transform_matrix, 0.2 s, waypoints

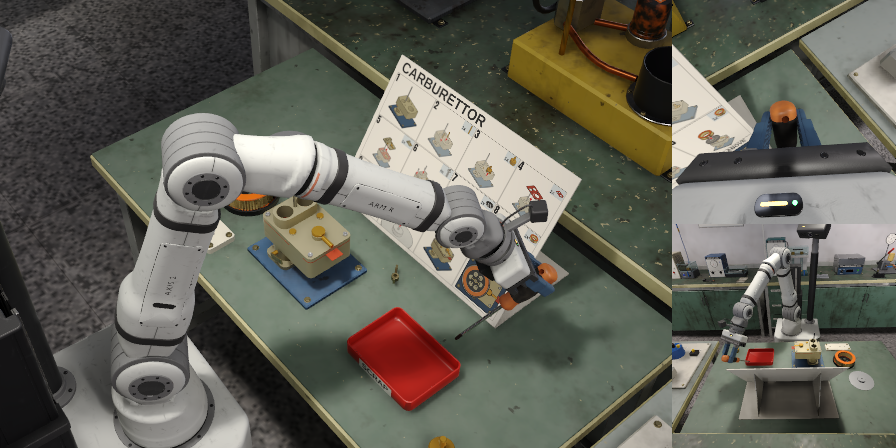R 606 -267 181, 60 -29 -74, -44 -90 0, 32. Base. Camera -185 -829 1292, 40 55 -73, 81 -58 0
matrix: 0.670 -0.435 0.601 0.606 -0.322 -0.900 -0.292 -0.267 0.668 0.002 -0.744 0.181; gripper: 0.032
base: 0.000 0.000 0.000

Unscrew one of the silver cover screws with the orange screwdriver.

matrix: 0.500 -0.437 0.748 0.586 -0.232 -0.900 -0.370 -0.258 0.834 0.012 -0.551 0.194; gripper: 0.000
